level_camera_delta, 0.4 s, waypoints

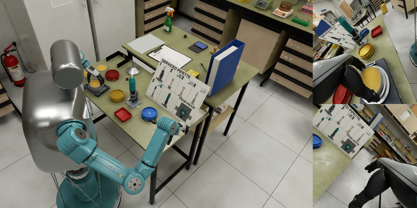R 149 1019 747, 0 100 0, 75 0 67, 96, tips 15 -12 123, 21 106 124, 4 106 125. L -396 1162 1321, 0 100 0, -97 0 24, 82, tips 16 3 125, 20 -93 126, 4 -94 125. Base. Camera 1226, 3 72 69, 100 -4 0

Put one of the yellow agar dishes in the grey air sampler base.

R500500500500502500500 L500509500500501500485t500485501i499509501m501505500 B500500500
